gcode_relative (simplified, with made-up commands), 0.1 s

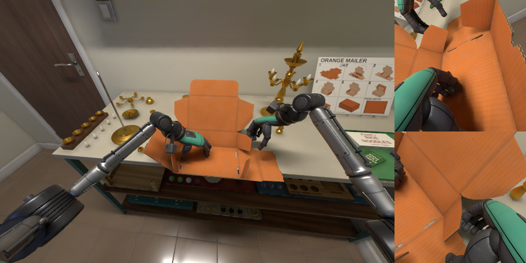R 555 -169 889, -28 15 -95, 88 43 -19, 47, tips 15 16 124, 21 78 125, 4 78 125, -12 78 122, -27 80 109. L 503 62 837, 1 0 -100, -35 94 -1, 74, tips 15 -1 125, 21 -91 126, 4 -90 125, -12 -92 122, -28 -94 107. Base. Head 7 33. Camera 149 10 1288, 75 10 -66, 11 -99 -2

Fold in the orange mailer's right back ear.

T1 G91 G1 X-5.2 Y6.7 Z0.7 A-0.9 B-3.3 C1.5 S46.5
T2 G91 G1 X0.0 Y0.0 Z0.0 A0.0 B0.0 C0.0 S72.6
